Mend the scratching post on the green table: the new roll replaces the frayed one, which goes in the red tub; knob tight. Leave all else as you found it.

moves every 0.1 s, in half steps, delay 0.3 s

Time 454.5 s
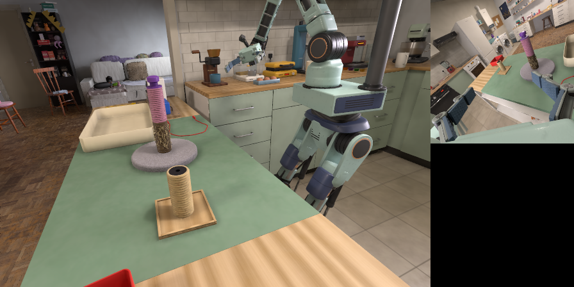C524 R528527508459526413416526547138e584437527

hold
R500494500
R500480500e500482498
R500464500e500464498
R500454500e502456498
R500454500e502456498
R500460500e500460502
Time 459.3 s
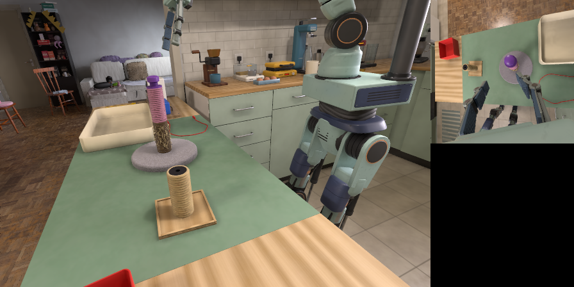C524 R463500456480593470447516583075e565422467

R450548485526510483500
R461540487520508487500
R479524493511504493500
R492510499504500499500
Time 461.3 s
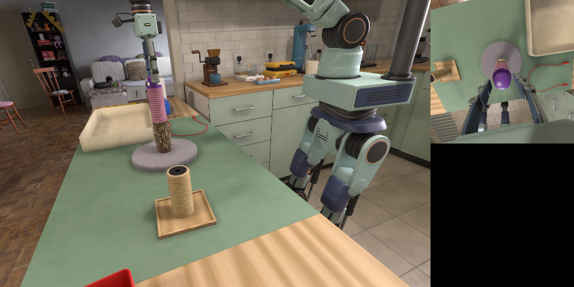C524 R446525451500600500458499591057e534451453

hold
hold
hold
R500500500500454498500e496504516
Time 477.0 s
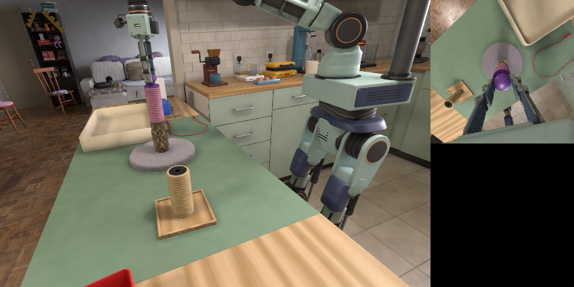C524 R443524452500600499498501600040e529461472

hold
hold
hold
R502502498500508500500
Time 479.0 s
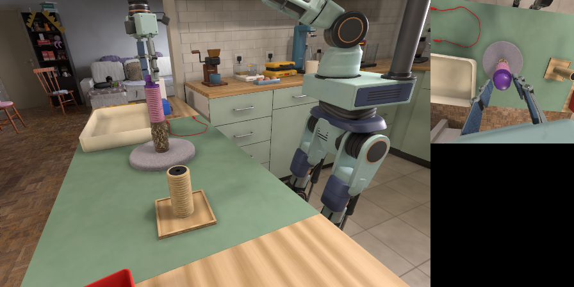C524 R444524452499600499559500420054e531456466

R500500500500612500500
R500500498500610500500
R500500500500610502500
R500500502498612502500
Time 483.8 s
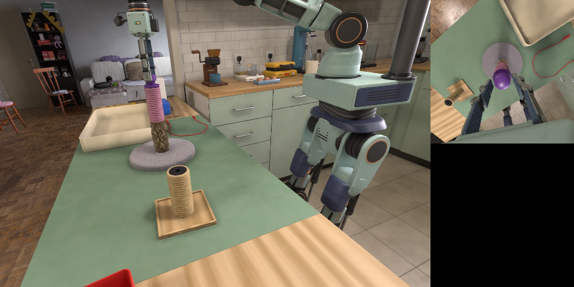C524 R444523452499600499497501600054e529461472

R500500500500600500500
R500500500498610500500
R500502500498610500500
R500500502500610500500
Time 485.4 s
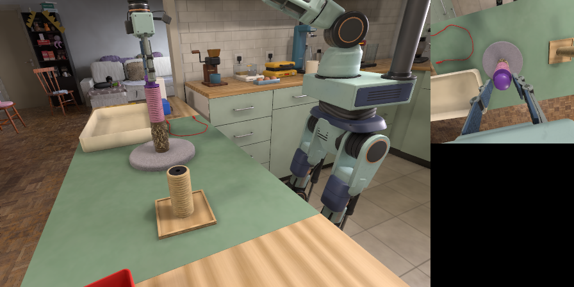C524 R444524452499600499531499405054e531456465

R500500500500612502500
R500500502500610502500e503496496
R502500500498612500500
R500502500498612500500
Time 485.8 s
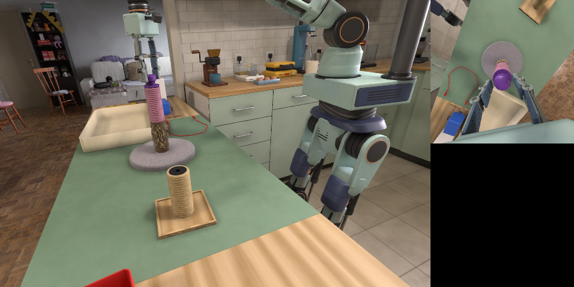C524 R444524452499600499450499413054e531455463

R500500500500584500500
R500500500500542500500
R500500500
hold
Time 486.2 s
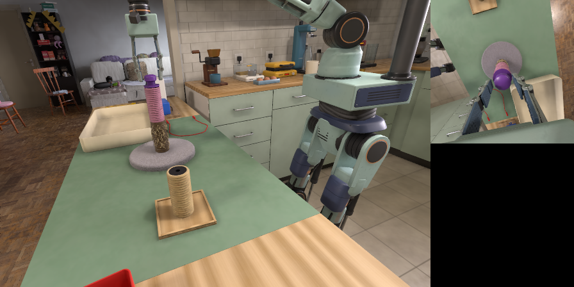C524 R444524452499600499403499476054e532455461

R500500500500498500474
R500500500
hold
hold
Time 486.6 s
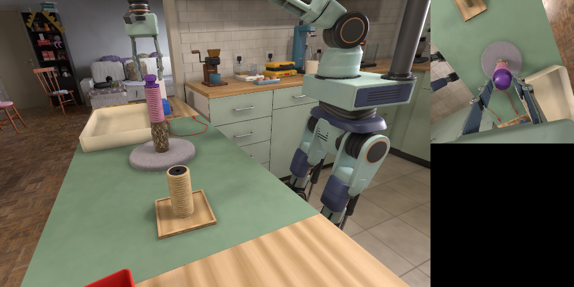C524 R444524452499600499401499487054e532455460

hold
hold
R502500500500476500500
R502500500500430500500
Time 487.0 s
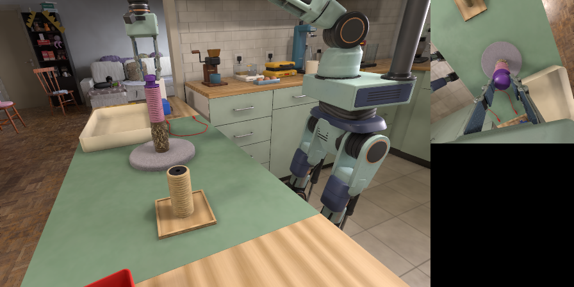C524 R444524452499600499401499486040e532455460

R502500500500398500500
R502500500502388500500
R502500500502390500500
R502498500502386498500
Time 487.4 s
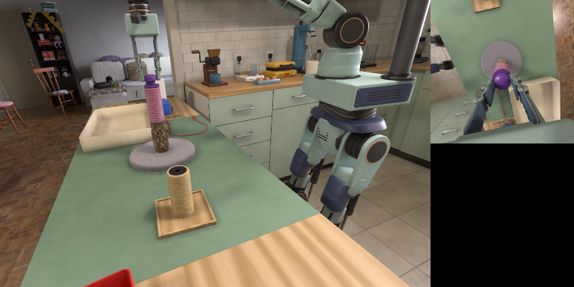C524 R444524452499600499411498454040e532455461

R502498500502386498500
R502498500502388498500
R502498500504390499500
R502498500504388501500e498504514
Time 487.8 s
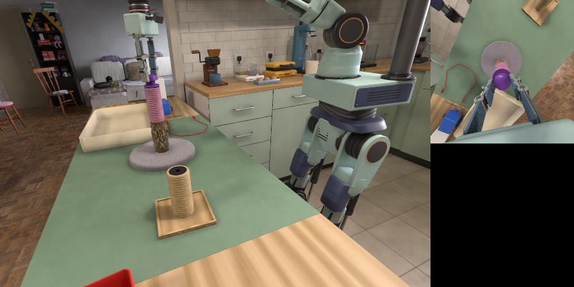C524 R443524452499600498474498403040e532455463

R502498500504388501500
R502498500502388500500
R502498500504390501500
R502498500504390503500
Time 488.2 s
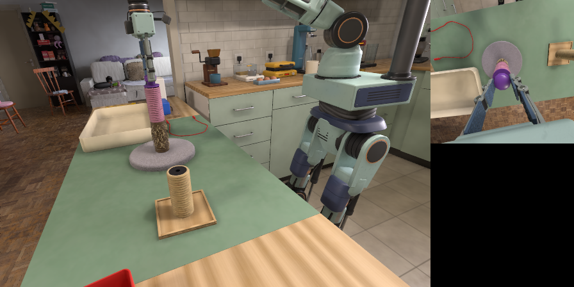C524 R443524452499600498555499416040e531457466

R502498500502390502500
R502498502502388502500
R502496500502390502500
R502496502502386502500
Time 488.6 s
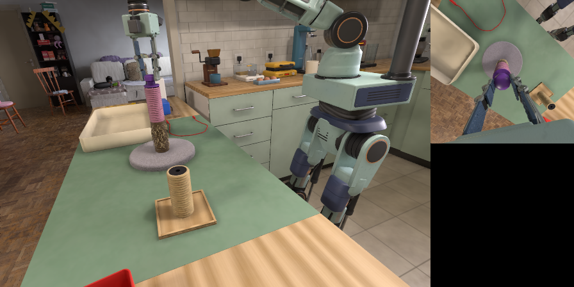C524 R444524452500600499599500485040e530458468

R502496502500388502500e498504518
R502496500500388500500
R500496500500390500500
R500496500500390500500
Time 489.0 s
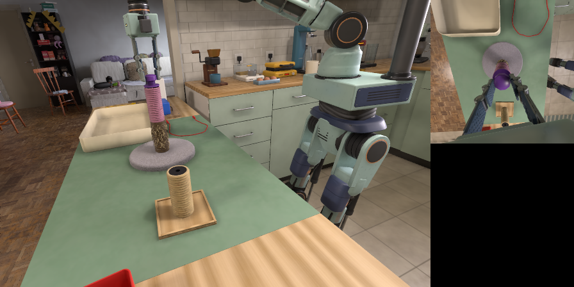C524 R444524452500600499578501563040e530459469

R500496500500412500500
R500496500500458500500
hold
hold
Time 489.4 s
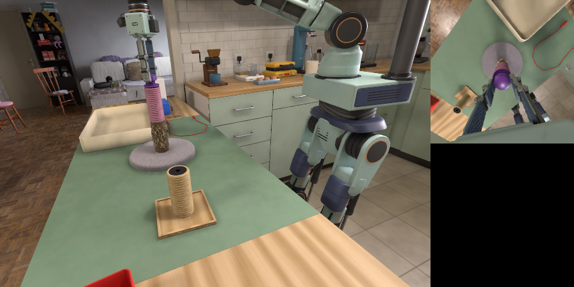C524 R444524452500600499508501600040e529461471

R500496500500500502514
hold
hold
hold
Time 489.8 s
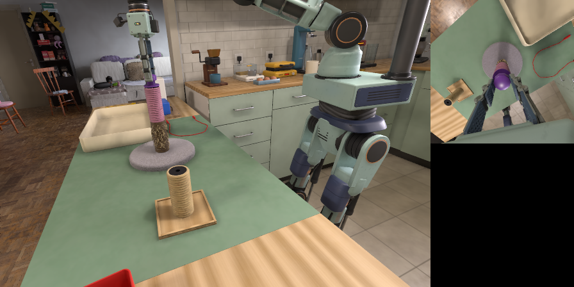C524 R444524452500600499497501600040e529461472

R500502500500508498500
R502502500500548498500
R500502500500588500500
R500500500500606500500
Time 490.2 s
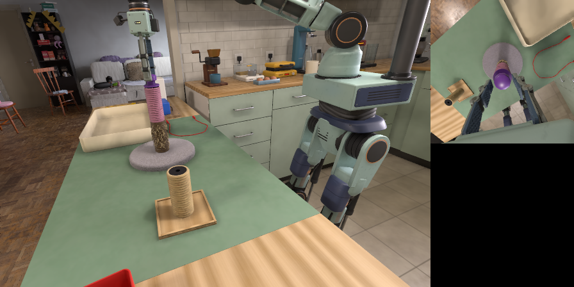C524 R444523452499600499498501600054e530460472

R500500500498610500500e502496498
R500500500498612500500
R500500502500610500500
R500500500500614500500
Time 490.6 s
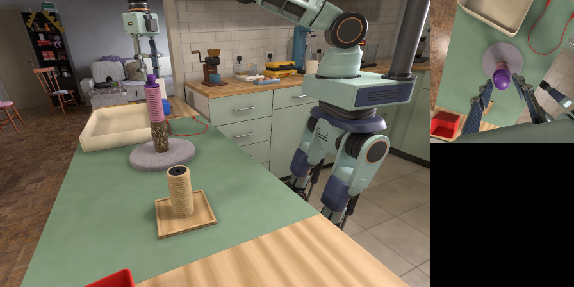C524 R444523452499600499558501581054e530459470

R500500498500610500500
R500500500498610500500
R500500500498612500500
R500500500500610500500
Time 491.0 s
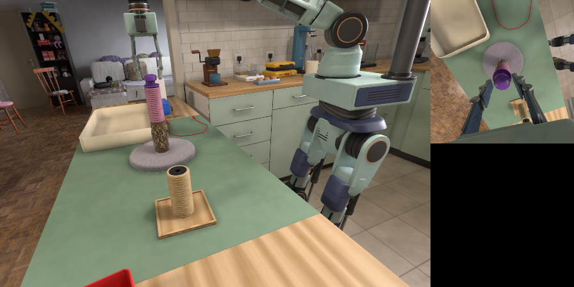C524 R444523452499600499599501511054e530458469

R500500500500610500500e503496494
R500500500498612500500
R502502502498610500500
R500502500500612500500
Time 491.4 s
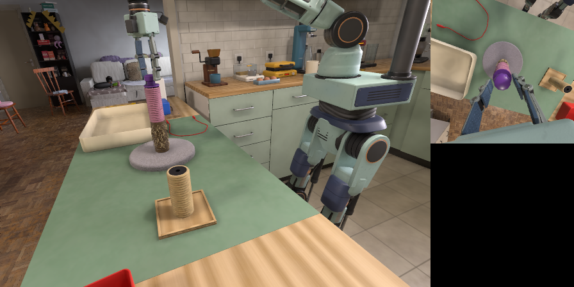C524 R444523452499600499575500433054e531457466

R500500498500612500500
R500500500500612500500
R500500500498610500500
R500500500498610502500
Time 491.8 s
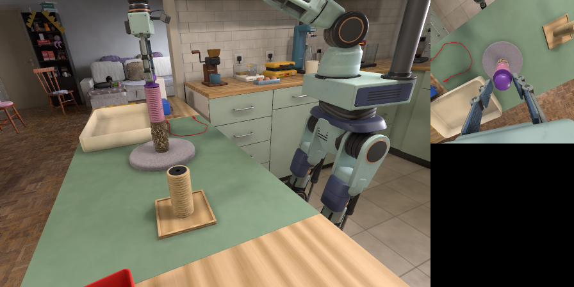C524 R444524452499600499500499400054e531456465

R500500500500612502500
R500500500500612500500e501500492
R498500500498612500500
R500502500498614500500
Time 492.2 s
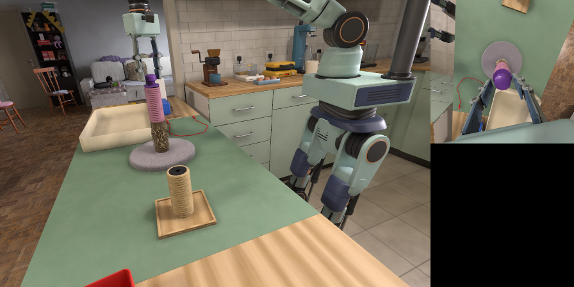C524 R444524452499600499427499432054e532454462

R502500500500612500500
R500500500500610500500
R500500500498604500500
R500502500498566500500
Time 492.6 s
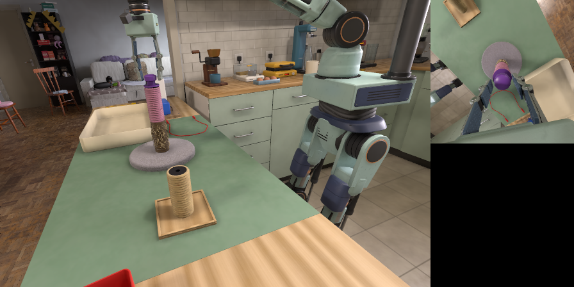C524 R444524452499600499400499510054e532454460

hold
hold
hold
R500500500500500500474
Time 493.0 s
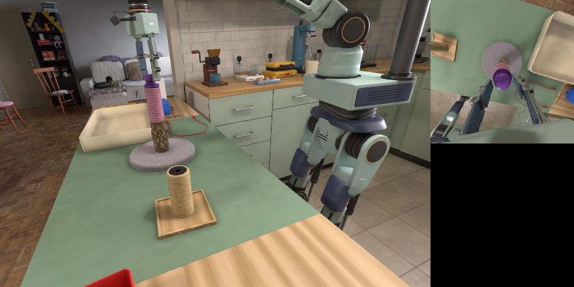C524 R444524452500600499424500565054e532454458

hold
hold
hold
hold
hold
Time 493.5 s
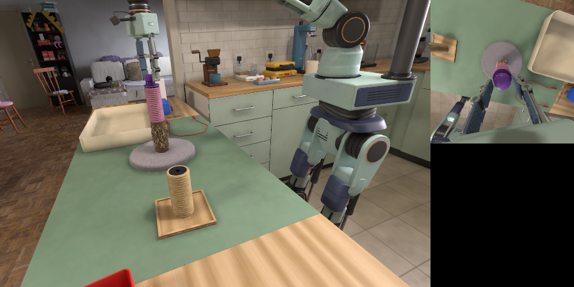C524 R444524452499600499424500565048e532454457

R500500500502474500500
R500498500502430500500
R500498500502400500500
R500498500502390500500
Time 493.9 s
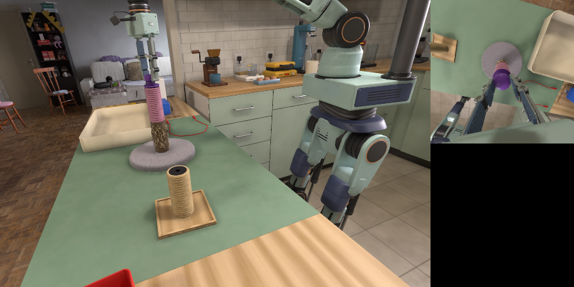C524 R444524452499600499424500565040e532454457

R500498498500388500500
R502498498500388500500e502500516
R502498498500390500500
R502498498500388500500
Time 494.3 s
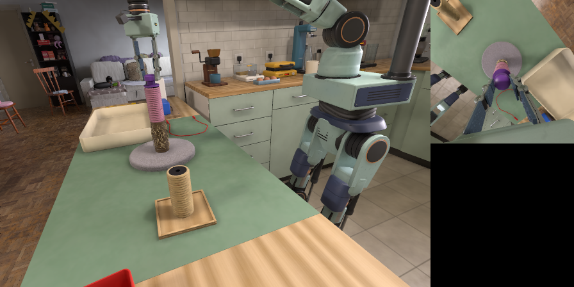C524 R444524452500600499400500506040e531455459

R502498498500390500500
R502498500500388500500
R502498500500388500500
R504496501502388500500
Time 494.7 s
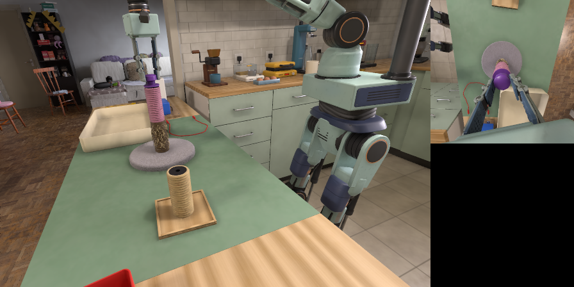C524 R443524452499600499429499429040e531455462

R504496501502388500500e500502516
R504496501502388500500
R504496501502390498500
R504496501504388501500
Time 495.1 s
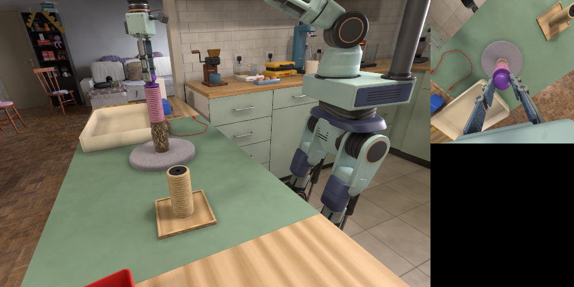C524 R443524452499600499505499400040e531455464

R504496501504388501500
R502496502502388500500
R502496502502388500500
R502496502502386502500
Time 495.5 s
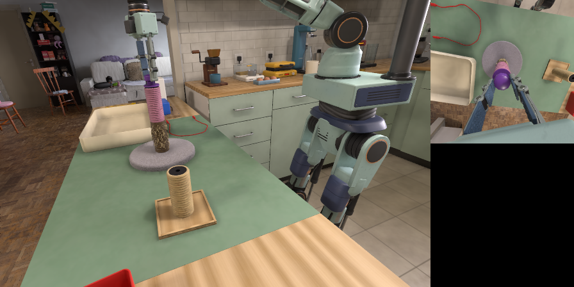C524 R443524452499600498577499437040e531457467

R502496502502388502500
R502494502502388502500e500504516
R502494502502390502500
R500494502500390502500
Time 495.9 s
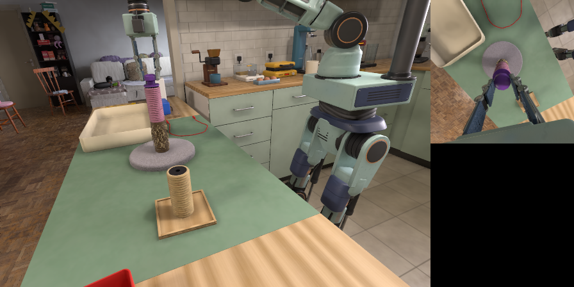C524 R444524452500600498599500515040e530459468

R500496500500388500500
R500502500502388500500
R500498500500414500500
R500490500500458500500
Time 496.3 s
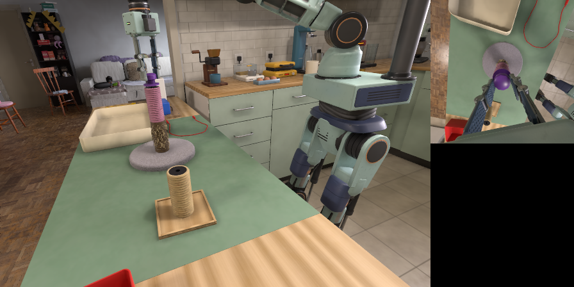C524 R444523452499600499555501584040e530459471

R500492500
hold
hold
hold
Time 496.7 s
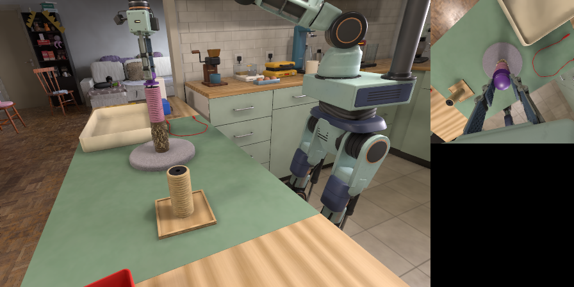C524 R444522452499600499497501600040e530460472

R502478498500512500500
R506460499500524498500
R526462501500530498500
R548474502500536500500
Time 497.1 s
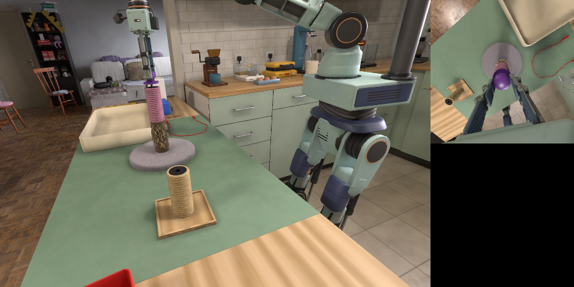C524 R444521452499600499498501600040e530460471

R570484505500538500500e561424559
R584494505498538500500
R586510505498538498500
R586522503498538498500
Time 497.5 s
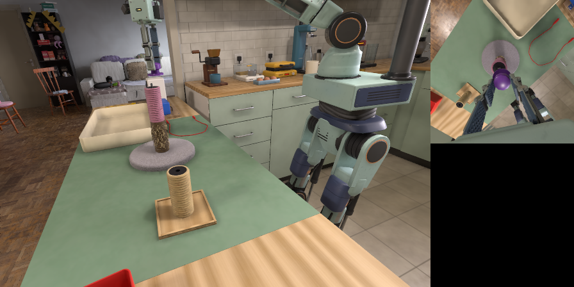C524 R451514452499600500522500597040e534453474

R578538502498536498500
R568552501498538498500
R554566501498538498500
R540574503500536498500
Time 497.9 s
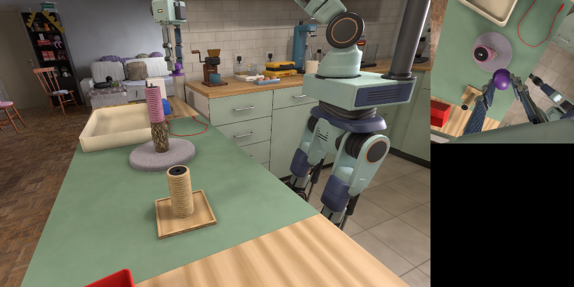C524 R469517453499600500549501587040e549437483

R528580502500536498500
R522582501500536500500
R518584498500538500500
R518582500500538500500
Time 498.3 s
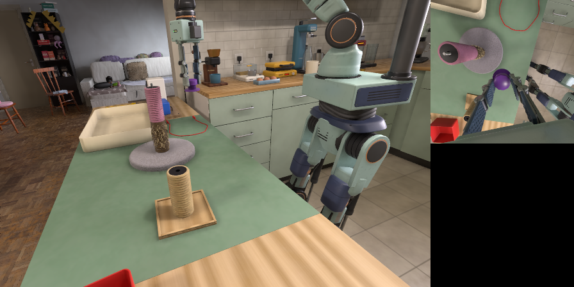C524 R480532454500600500571500570040e556432485

R518582500500536500500
R520584503500536500500e476520497
R520582501500536502500e474522495
R520584501500538500500e473524490
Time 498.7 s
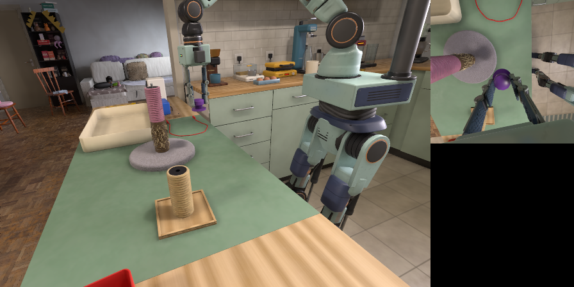C524 R484551454500600499588500547040e553434483

R518584500500538500500e470528484
R516584500502538500500e466530481
R514580500502536500500e466532479
R510574501500536502500e467532477
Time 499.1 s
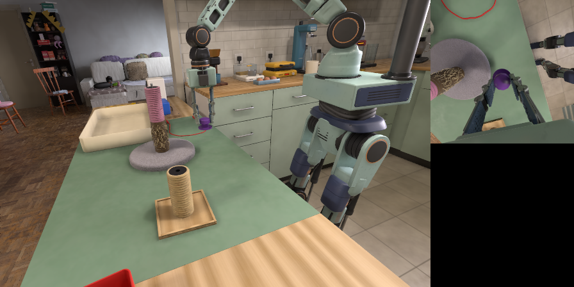C524 R488569454500600499598500520040e547439482

R504560501500538502500e473528478
R502544500500536500500e479522479
R502534500500526500500e484518484
R500524500500514500500
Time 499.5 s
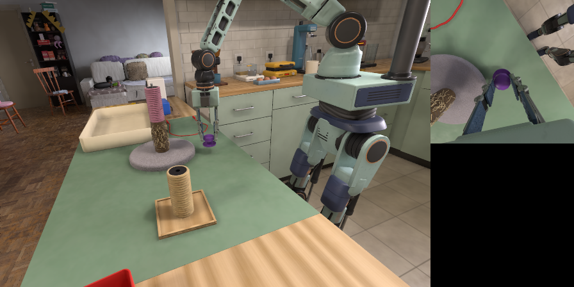C524 R491586454500600499600500492040e540446478

R500512500500506500500
hold
hold
hold
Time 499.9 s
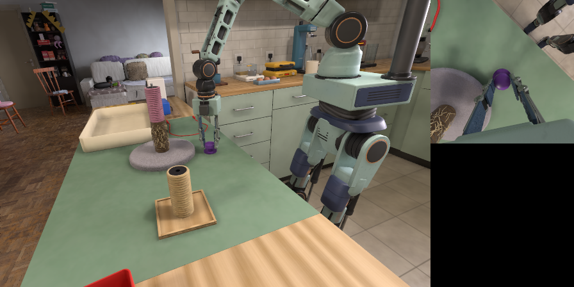C524 R491593454500600499597500476040e536450475

R500500500500500500528
hold
hold
hold
hold
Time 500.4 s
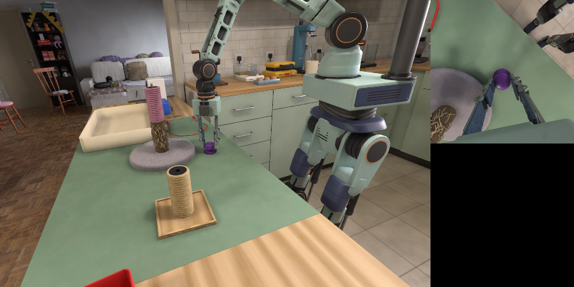C524 R491593454500600499597500475043e536451474

hold
R500498500
R500488500500506500500
R500478500500512502500
R500468500499520506500
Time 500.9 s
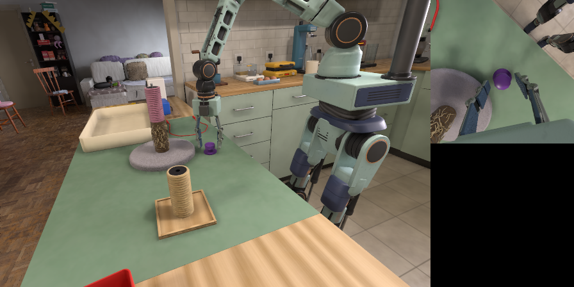C524 R491593454500600499597500475068e536451474

R498460500499530510500
R498454500496534514500
R496450499496532516500
R494448501494532517500
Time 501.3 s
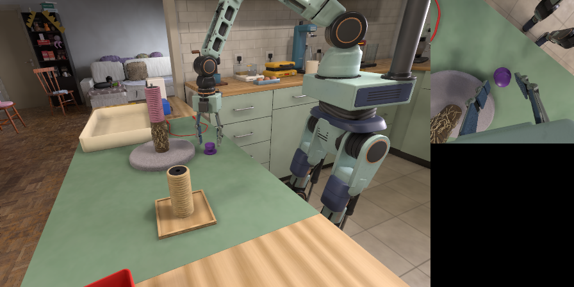C524 R491589454498600499594502467068e538447473

R490448501491532519532
R484448498491530519500
R482452498491528519500
R476452499489528521500
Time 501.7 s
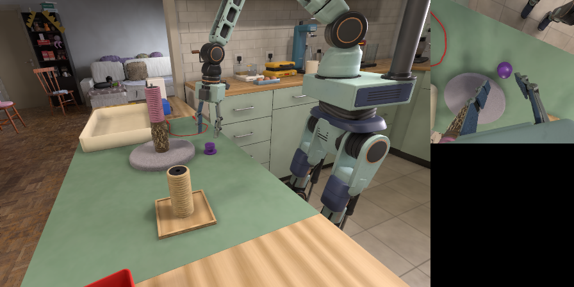C524 R490578454486599498583511445068e546436470

R474454501487526522500
R470454498487524524500
R470458498487524522500
R466460498485524522500
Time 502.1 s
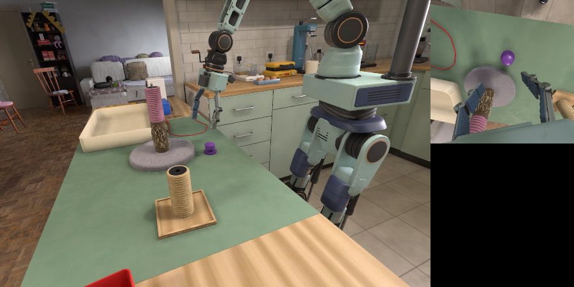C524 R486568454470595496566517427100e555428467

R464460499485522524500
R464460499485522524500
R464460499484522526500
R462464499484520526500
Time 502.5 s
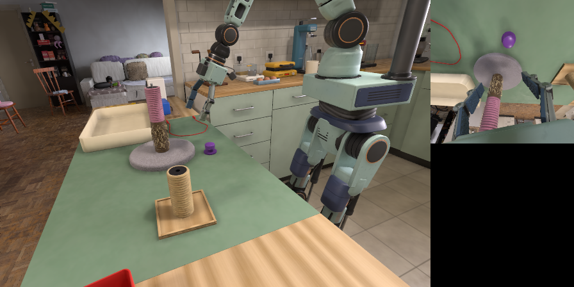C524 R479558453453588493547519414100e561424464

R460468499484520526500
R456474498484520526500
R456484496482520526500
R460492499482518528500
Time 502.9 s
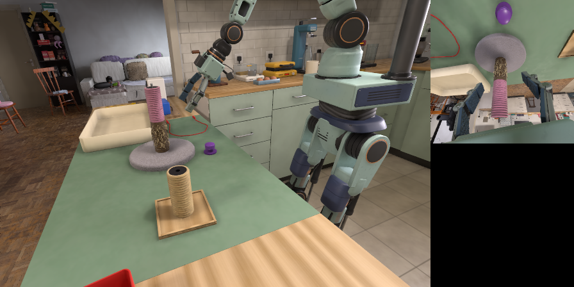C524 R471550453436577492529515406100e563422462

R466496499484516526500
R474500499487514522500
R482502498490510517500
R492502499495504509500
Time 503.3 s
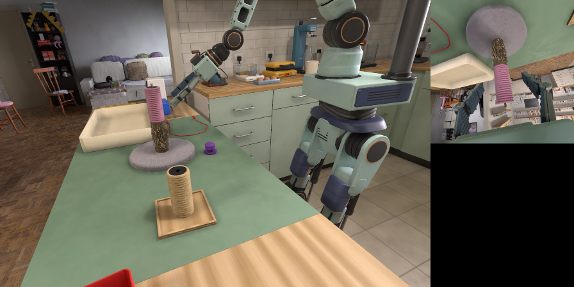C524 R462546453421562494513507401100e558425460

hold
R500500500500500500500
hold
R496500499500500500482
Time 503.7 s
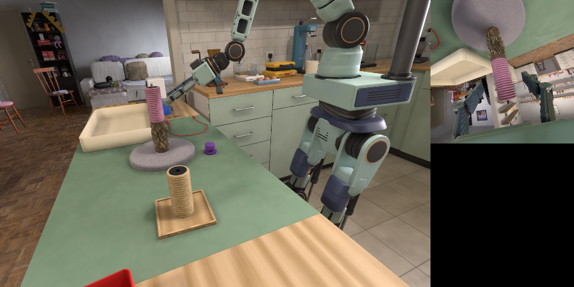C524 R458546452414551496505500400100e553430459

R480502499
R464504499
R456506498
R458506498
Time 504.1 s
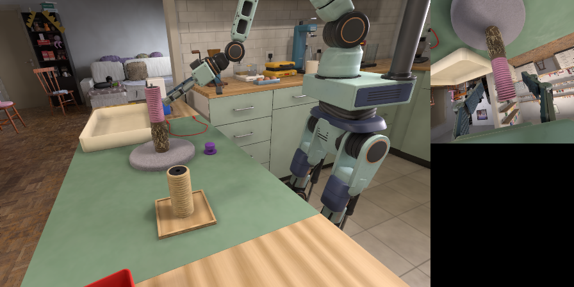C524 R457546452414551496505500400099e552430459

R464502497
R474500499
R486498500
hold
